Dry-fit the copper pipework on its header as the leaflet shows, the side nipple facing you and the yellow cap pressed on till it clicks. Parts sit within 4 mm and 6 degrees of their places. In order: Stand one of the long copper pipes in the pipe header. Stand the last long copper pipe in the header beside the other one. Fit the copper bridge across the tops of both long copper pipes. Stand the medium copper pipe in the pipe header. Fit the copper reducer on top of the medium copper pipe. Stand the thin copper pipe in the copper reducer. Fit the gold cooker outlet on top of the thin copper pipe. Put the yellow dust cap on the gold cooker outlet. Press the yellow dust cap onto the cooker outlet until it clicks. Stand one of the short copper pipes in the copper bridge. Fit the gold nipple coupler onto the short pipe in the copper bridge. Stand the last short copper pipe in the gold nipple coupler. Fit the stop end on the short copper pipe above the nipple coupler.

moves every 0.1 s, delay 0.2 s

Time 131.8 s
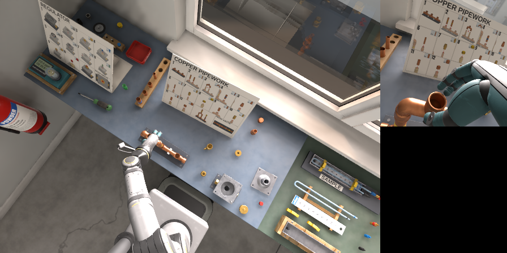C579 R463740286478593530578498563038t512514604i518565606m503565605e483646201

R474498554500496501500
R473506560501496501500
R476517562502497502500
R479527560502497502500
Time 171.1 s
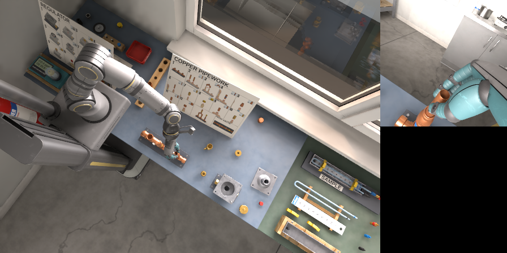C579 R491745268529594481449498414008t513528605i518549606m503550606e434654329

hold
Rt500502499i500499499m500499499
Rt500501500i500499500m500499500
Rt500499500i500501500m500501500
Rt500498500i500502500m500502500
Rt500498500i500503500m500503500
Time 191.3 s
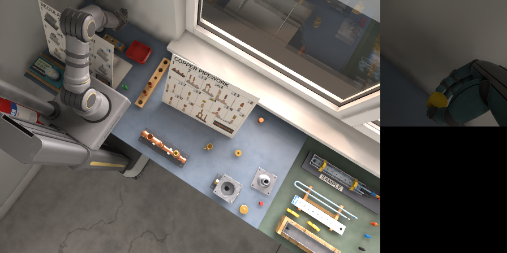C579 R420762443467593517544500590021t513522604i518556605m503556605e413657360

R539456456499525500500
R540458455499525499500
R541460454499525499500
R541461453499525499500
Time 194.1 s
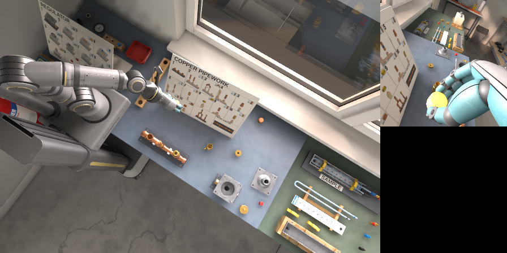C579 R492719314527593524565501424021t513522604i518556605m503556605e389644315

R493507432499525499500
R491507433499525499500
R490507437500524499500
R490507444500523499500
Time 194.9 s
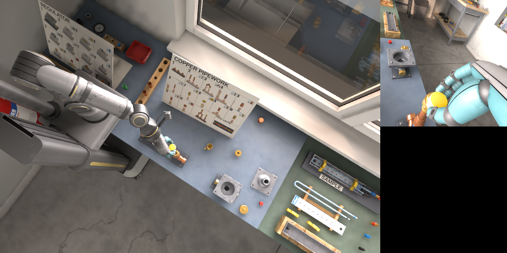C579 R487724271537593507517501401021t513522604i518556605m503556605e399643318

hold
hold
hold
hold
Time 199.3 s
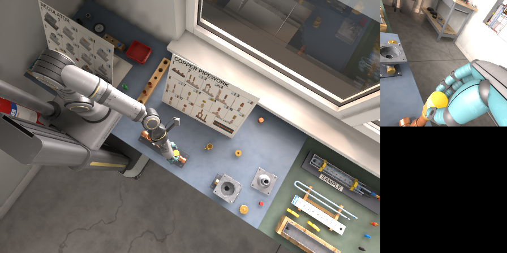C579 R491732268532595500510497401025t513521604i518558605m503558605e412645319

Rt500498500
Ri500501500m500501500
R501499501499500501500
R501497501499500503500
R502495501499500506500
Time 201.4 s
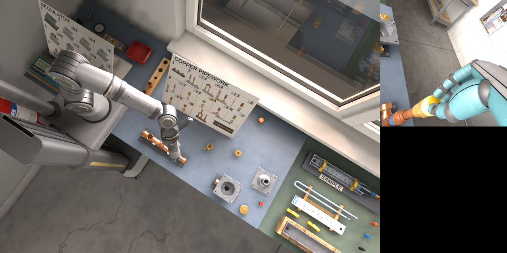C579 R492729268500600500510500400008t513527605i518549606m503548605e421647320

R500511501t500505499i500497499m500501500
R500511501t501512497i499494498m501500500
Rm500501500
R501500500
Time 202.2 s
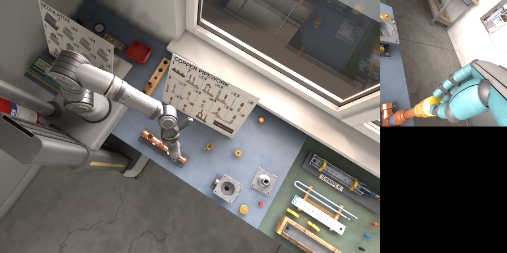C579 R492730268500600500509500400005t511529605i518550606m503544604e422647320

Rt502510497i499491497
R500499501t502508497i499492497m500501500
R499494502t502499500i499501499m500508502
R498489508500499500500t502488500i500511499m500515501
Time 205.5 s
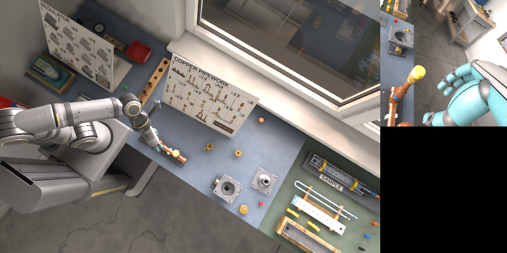C579 R474719278510599504535500406039t513513604i518565605m503565605e388645279

B487477500
B481467499
B476459499
B473453499
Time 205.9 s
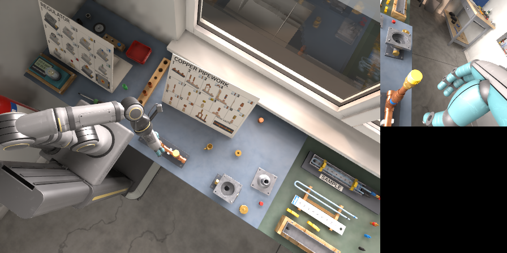C579 R477718274510599503535499406039t513513604i518565605m503565605e391645273

B470448499
B468444498
B467442498
B467443499
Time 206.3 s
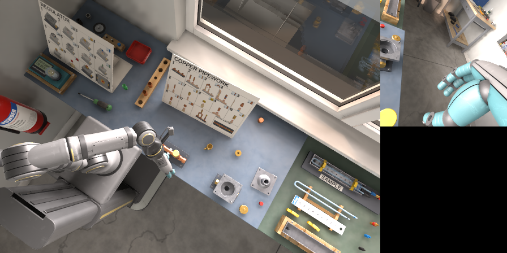C579 R487719253510599503534499406039t513513604i518565605m503565605e401645253

B468445499
B470449499
B474454499
B478461499
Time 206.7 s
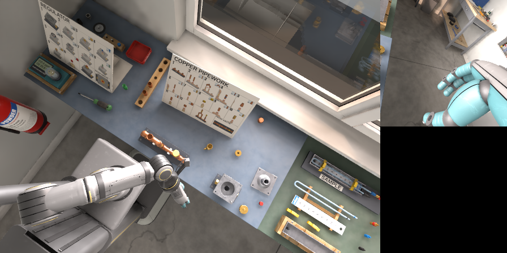C579 R500719226510599503534500406039t513513604i518565605m503565605e414645227

B482469499
B487479499
B493489500
hold
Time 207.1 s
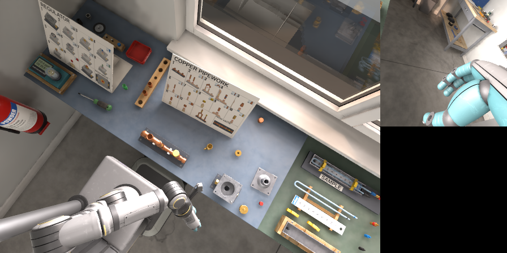C579 R510719207510599503533500406039t513513604i518565605m503565605e424645207

hold
hold
hold
hold
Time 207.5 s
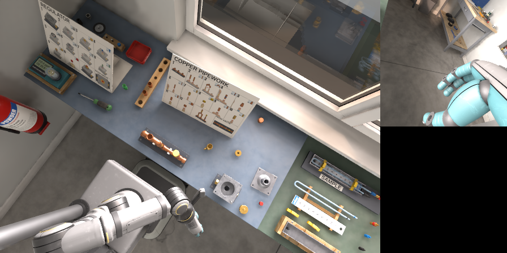C579 R511719206510599503534500406039t513513604i518565605m503565605e425645206

hold
R500501510500498500500
R500502522500496499500
R500505539501494498500
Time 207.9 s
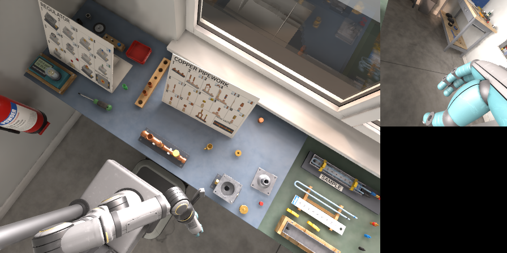C579 R511719206510599503534500406039t513513604i518565605m503565605e424645206

R499506553501493498500
R498508563501492498500
R497509569501492499500
R495510571501492499500
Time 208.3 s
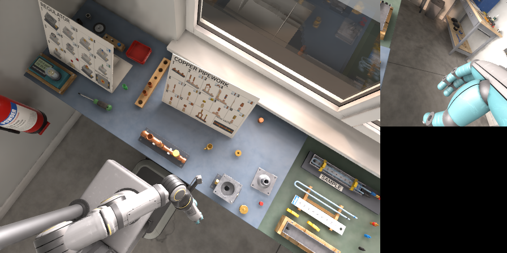C579 R511720218512599504540499408039t513513604i518565605m503565605e426645207

R494511572501493499500
R492512572502493499500
R492513572502493499500
R490514571502492498500
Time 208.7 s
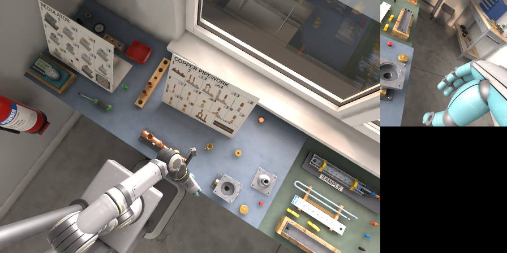C579 R509723241513599506547499412039t513513604i518565605m503565605e435643212

R488515571502492498500
R485516570502492498500
R483517568502492498500
R479520566503492498500
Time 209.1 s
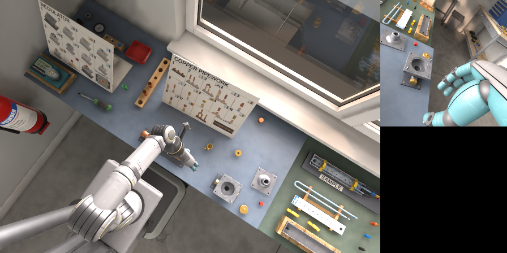C579 R506728265515599508555499416039t513513604i518565605m503565605e445644222

R475522564503491497500
R470524561504491497500
R467526558504490496500
R463527555504490496500
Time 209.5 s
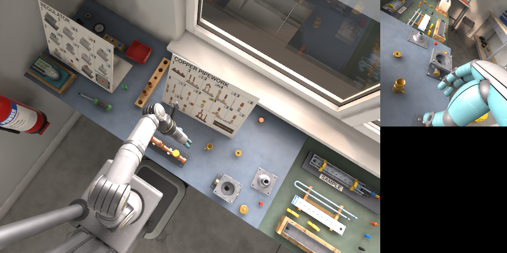C579 R499734287516598512562499422039t513513604i518565605m503565605e453648234

R459529552504490496500
R456530549505490497500
R455531546505490497500
R454532545505489497500
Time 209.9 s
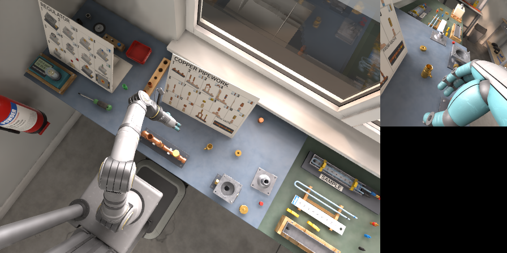C579 R485745307519596518571499430039t513513604i518565605m503565605e455657250

R453532544505489497500
R453532544505488497500
R453531545505488497500
R454530546505488497500
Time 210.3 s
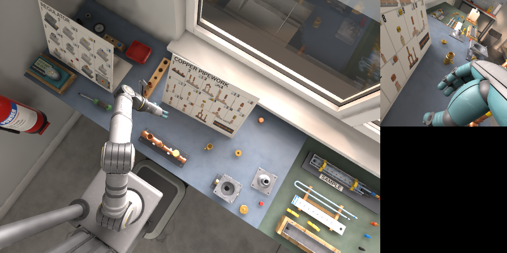C579 R472754321520595525578500438039t513513604i518565605m503565605e453664259

R455529546505488497500
R457528544505488498500
R461526541505489498500
R469521534504491499500
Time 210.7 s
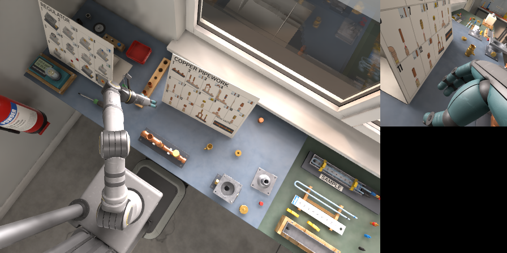C579 R457764336520593532586499449039t513513604i518565605m503565605e446676270

R478515525503493499500
R488509515
hold
R499501502501499500500
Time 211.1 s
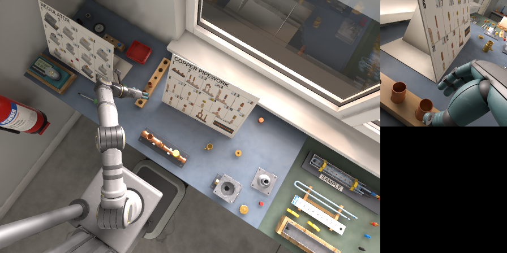C579 R446771348518591537591500458039t513513604i518565605m503565605e438690277

hold
hold
hold
hold
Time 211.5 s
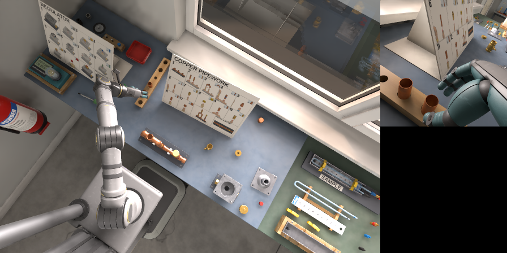C579 R446771349518591538591500459039t513513604i518565605m503565605e437690277

hold
R500499499
hold
hold
R501499499
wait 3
R504507501
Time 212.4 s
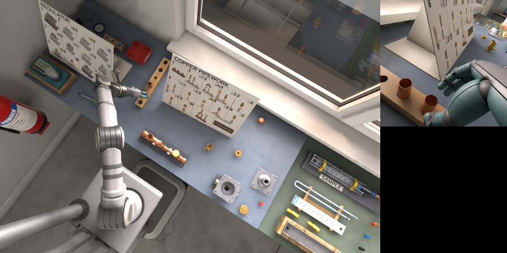C579 R446771348518591538591500459039t513513604i518565605m503565605e437690277

R508515502t500504500i500498500m500497500
R509521503500499500500i500499500m500499500
R508522503t500507500i500497500m500498500
R506515503t500501500i500500501
R503508501t500504500i500497500m500498500
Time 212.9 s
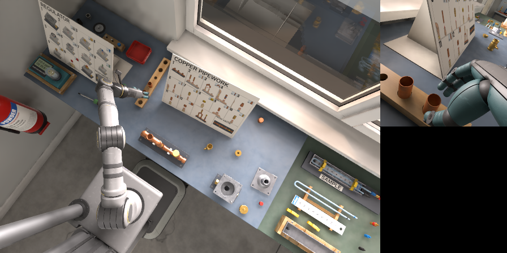C579 R447775349518591538591500459035t513516605i518564605m503563605e438693277

Rt500498500i500499500m500499500
Rt500502500i500496500m500497500
Rt500504500i500492500m500492500
Rt500510500i500489500m500489500
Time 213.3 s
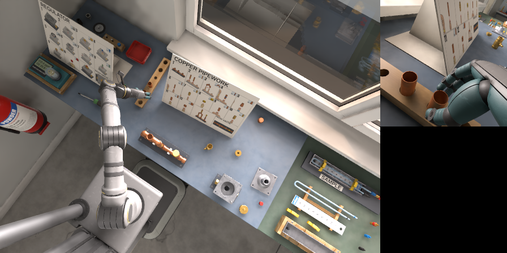C579 R448779350517591538591500459030t513519605i518562605m503562605e438695278

Rt500504499i500497499m500499499
Rt500499500i500498500m500498500
Rt500503499i500496499m500498499
Rt500506499i500494499m500496500
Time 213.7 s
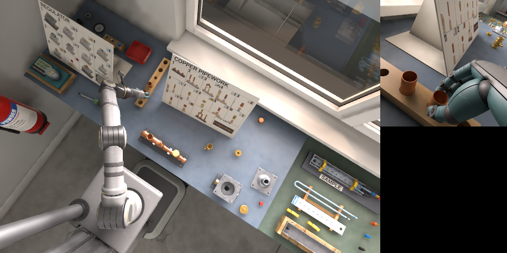C579 R448779350517591538591500459018t513524605i518554606m503554605e438696278

hold
hold
Rt500504499i499498499
hold
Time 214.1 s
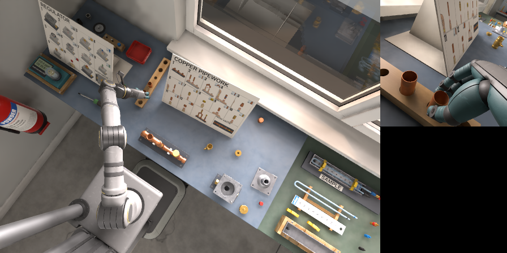C579 R448779350517591538591500459016t513524605i518552605m503553605e438696278

hold
R501491500
R501483499
R502478496500501501500
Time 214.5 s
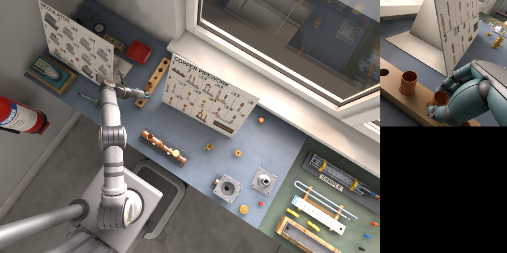C579 R448779350517591538591500459017t513523604i517553605m503553606e438696278

R502476492500503501500
R504473481500505500500
R506468471499506500500
R508462461499507500500
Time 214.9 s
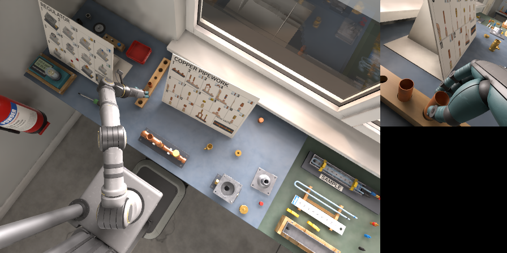C579 R448773349517591538591500459017t513523604i517553605m503553606e439691277

R510456454499508501500
R510453450499508500500t500505499i500497500
R511452449499509500500t500506499
R511451448499509500500m500498499
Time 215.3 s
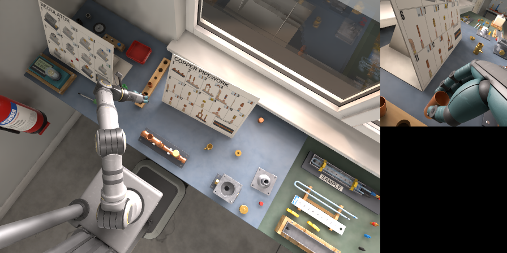C579 R450762338520591537588500452017t513523604i517553605m503553606e442677271

R512451449499509500500i500496499
R512452448499509500500
R512453447499510500500
R512456446499511500500
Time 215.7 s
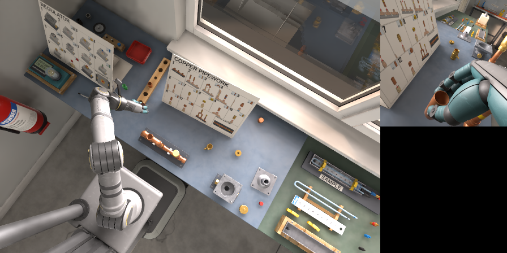C579 R454746321523591535583501444016t513524605i518553606m503553606e445661258

R513460444499511500500
R514470443500512500500
R515480444500512499500
R513491453500511499500
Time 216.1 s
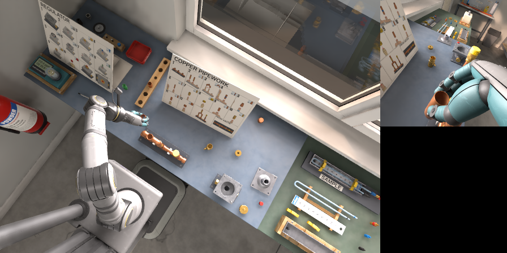C579 R457731304526591532576500435016t513524605i518553606m503553605e444649241

R510499465500508499500
R507502480
Rt500504499i500498499
hold
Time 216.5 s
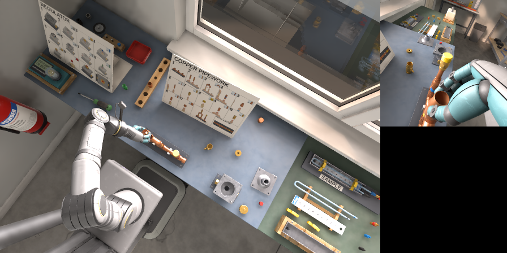C579 R461727288531590529568500427016t513524605i518553606m503553605e440644226

R501500499
hold
hold
R501500501498501502500
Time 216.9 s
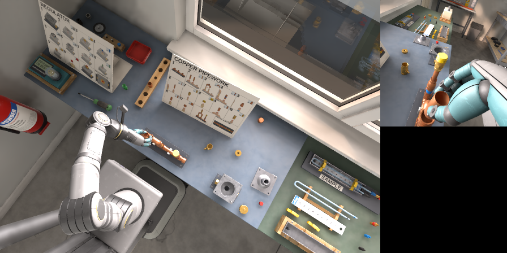C579 R462727285532590529567500426016t513524605i518553605m503553605e439644225

R503500502496500504500
R504502503494500506500
R504503504494500506500
R503504503
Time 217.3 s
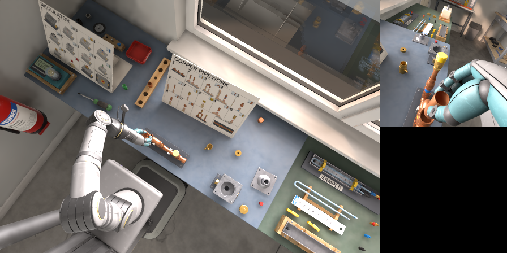C579 R462728285530592526566500425016t513524605i518553605m503553605e440644226

R502505502
R502506501499500501500
R501507500
R501507500
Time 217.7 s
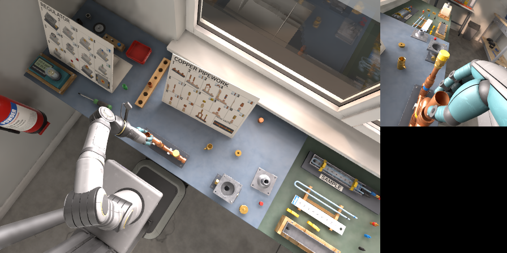C579 R463729286526594522566499425016t513524605i518553605m503553605e441645228

R501507500
R501507500
R501507500
R501507500
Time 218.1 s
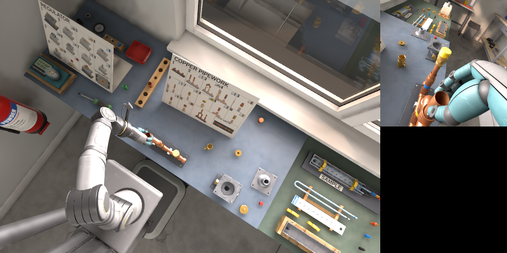C579 R463731286525594521566499425016t513524605i518553605m503553605e442645230

R501507500
R501507500
R501506500
R501505500
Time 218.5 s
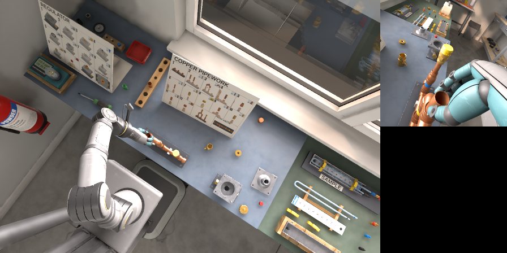C579 R463734286525594521566499425016t513524605i518553605m503553605e442645231

hold
hold
hold
hold
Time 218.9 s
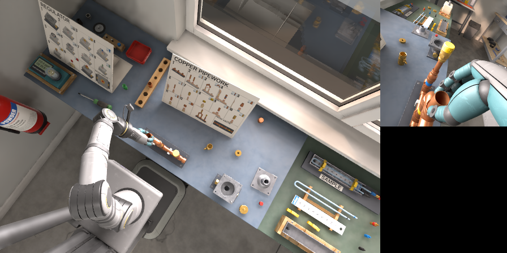C579 R463735286525594521566499425016t513524605i518553605m503553605e443646232

hold
R501501500
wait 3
Rt500502500i500499500m500499500
Rt499500500i500501500m500500501
Rt500499500m500501500
Rt500498500i500502500m500502500
Rt500498500i500503500m500503499
Rt500497500i500503500m500503500
Rt500496500i500506500m500506500
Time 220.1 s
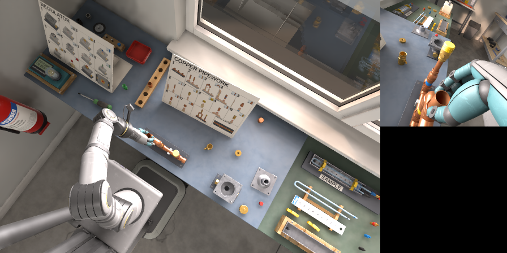C579 R463736286525594521566499425019t513522605i518554605m503554606e443646233

hold
hold
Rm501501500
hold
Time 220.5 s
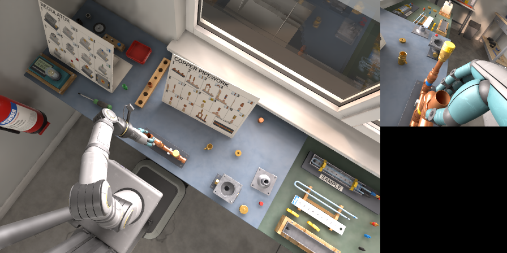C579 R463736286525594521566499425028t512519605i518560605m503560605e443646233

hold
R500496499t500495500i500505500m500504500
R499490499t500493500i500507500m500507500
R503487501500501500500
R512488506501503500500
